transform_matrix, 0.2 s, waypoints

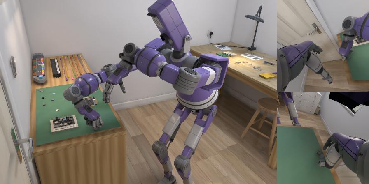R 596 -153 30, 0 0 -100, -37 93 0, 12, tips 18 28 107, 18 66 108, 6 43 74, -10 40 66. L 532 -38 250, 0 0 -100, -100 0 0, 96, tips 15 12 123, 21 -106 124, 4 -106 125, -13 -107 122. Base. Camera 1119 753 766, -61 -65 -46, -73 68 0
right matrix: -0.928 -0.373 -0.001 0.596 -0.373 0.928 0.002 -0.153 0.000 0.002 -1.000 0.030; gripper: 0.012; thumb: 0.018 0.028 0.107; index: 0.018 0.066 0.108; middle: 0.006 0.043 0.074; ring: -0.010 0.040 0.066
left matrix: 0.001 -1.000 0.000 0.532 -1.000 -0.001 -0.001 -0.038 0.001 0.000 -1.000 0.250; gripper: 0.096; thumb: 0.015 0.012 0.123; index: 0.021 -0.106 0.124; middle: 0.004 -0.106 0.125; ring: -0.013 -0.107 0.122
base: 0.000 0.000 0.000

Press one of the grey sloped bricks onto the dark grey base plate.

right matrix: -0.922 -0.387 0.005 0.588 -0.387 0.922 -0.002 -0.152 -0.004 -0.003 -1.000 0.020; middle: 0.006 0.044 0.074; ring: -0.010 0.039 0.065
left matrix: 0.000 -1.000 0.000 0.532 -1.000 0.000 -0.001 -0.039 0.001 0.000 -1.000 0.250
base: 0.001 0.000 0.000
